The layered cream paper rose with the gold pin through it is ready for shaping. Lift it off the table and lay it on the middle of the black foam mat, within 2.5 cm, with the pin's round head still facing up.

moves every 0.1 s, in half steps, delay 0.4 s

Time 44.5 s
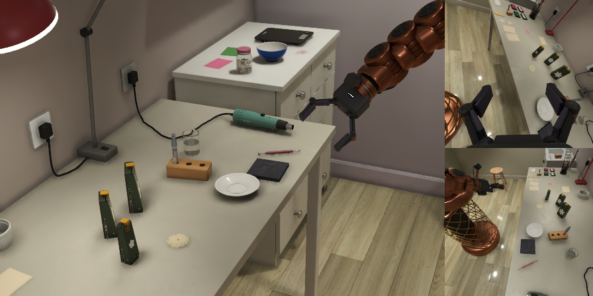C527 R547652561427558463434457562096e639579575

hold
R496502497499502498500
R489508497497504499500
R474516493495510498500
R458526493494518497495
R443534492493526495500
R434542490490532494495
R426546489487534493500
R425546490487534493497
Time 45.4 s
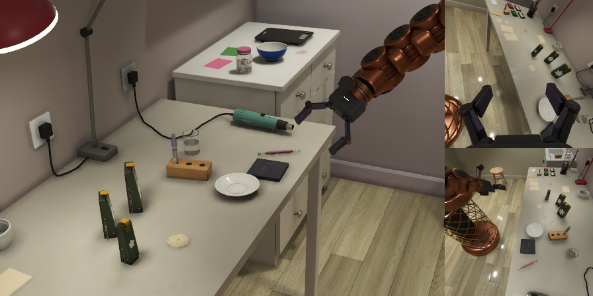C527 R543654560426557465437460566095e637580575

R425548490489536492500
R425548490489536492497
R425548490489536492500
R427548491489536492500
R428548488489536492500e420540468
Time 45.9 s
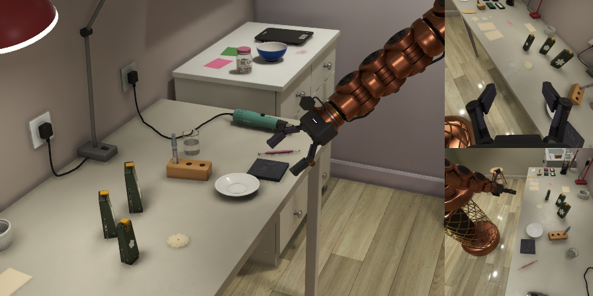C527 R524666557422559479456471585085e622590575

R427550487489536492495e408530458
R424548488490536494500e400522449
R424546488490536494495
R425546487489536492500e390508429
R427548491489538492500
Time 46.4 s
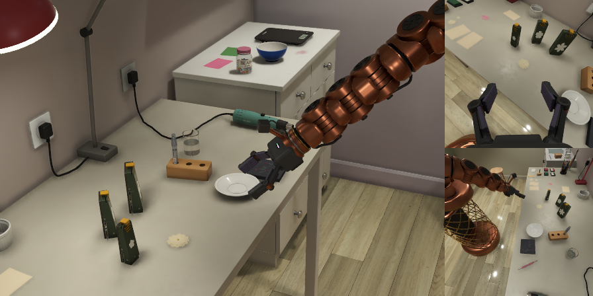C527 R507678554423564494479483596082e602601570

R427540487488534495500e389498419
R435534489491528496500
R455526492494522497500
R470514495497516499497
R485508497
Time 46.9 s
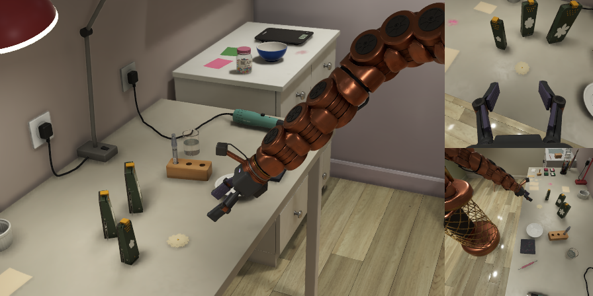C527 R485692551429570511512496599074e574605554

hold
hold
hold
R498498501
hold
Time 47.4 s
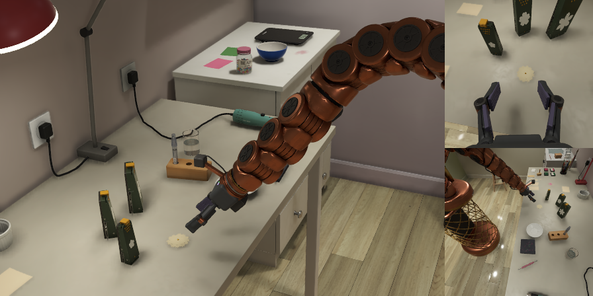C527 R476697549433572518526500597071e558606540

hold
R499502503500500500497
R494508506
R485518510500500500490
R474532519
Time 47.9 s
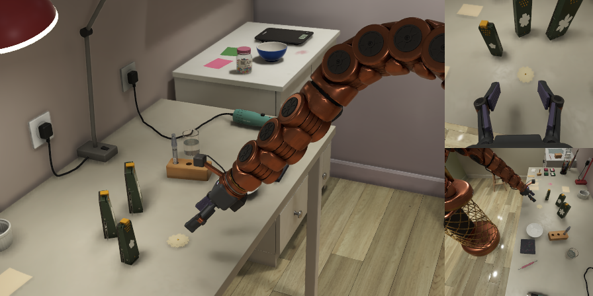C527 R476697549433572518526500597071e558606540

R465548523500500500486
R459556526
R461552530500502500491
R471540522
R481524515
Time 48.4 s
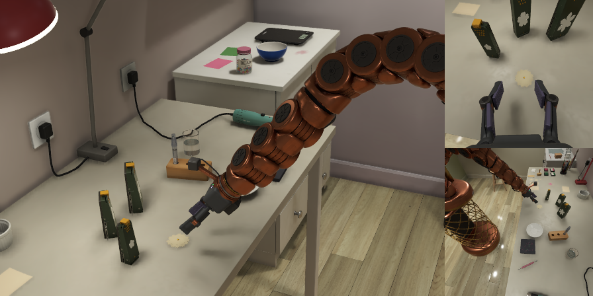C527 R472702552433572518525500597059e554610539

R491510505
hold
R502502499
hold
hold
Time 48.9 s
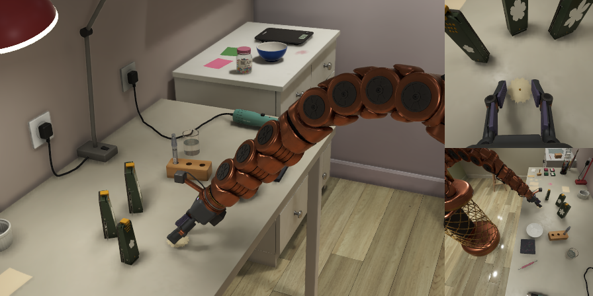C527 R463712557433572518526500597048e546623533

hold
R500504500
R501508502
R501512502
R500512500
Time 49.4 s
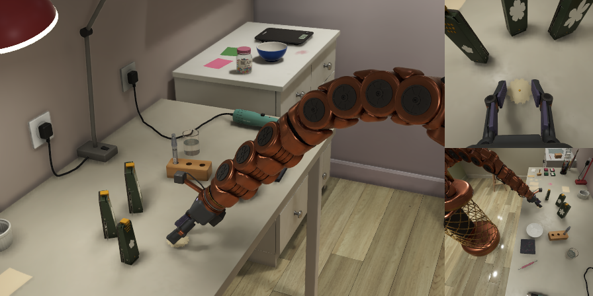C527 R463712557433572518526500596048e546624532

R500508500
R498504501e500506496
R499504503e500504500
R501506502e499506498
R500506500e498506496
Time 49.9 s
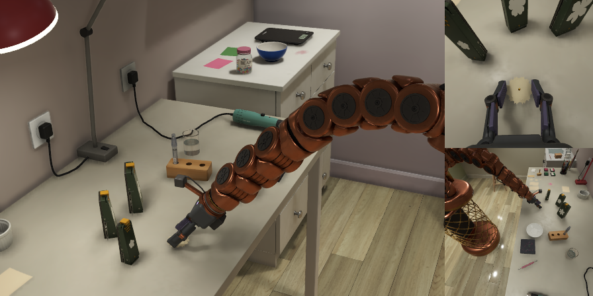C527 R464715557434573518526500597048e546627530

R500508500e499506498
R500500500e501498502
Re501498502
hold
hold
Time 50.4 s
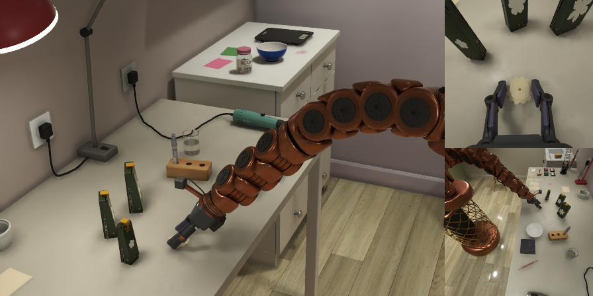C527 R463716557433572518526500597048e546629529

hold
hold
R500498500500500500490
hold
hold
